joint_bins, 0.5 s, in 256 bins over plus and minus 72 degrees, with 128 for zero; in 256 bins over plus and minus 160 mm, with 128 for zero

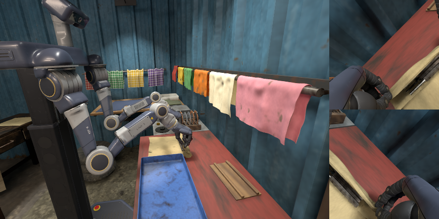R joints 23 25 -44 95 9 -75 14, 538 -104 884, 4 0 -100, 98 20 4, 0, tips 20 47 122, 25 57 126, 8 54 124, -10 43 56, -22 42 51. L joints -42 24 41 95 -7 -75 -15, 538 107 883, 4 -1 -100, -98 21 -4, 0, tips 18 -54 119, 23 -58 125, 5 -46 120, -11 -43 56, -22 -42 51. Torso joints 611. Base. Camera 384 -801 1290, 9 95 -29, 99 -11 -5

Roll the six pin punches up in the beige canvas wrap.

127 130 129 136 129 118 129 0 128 128 128 128 128 128 128 128 128 128 128 128 128 128 128 128 131 126 136 126 118 128 0 128 128 128 128 128 128 128 128 128 128 128 128 128 128 128 128 128 128 128
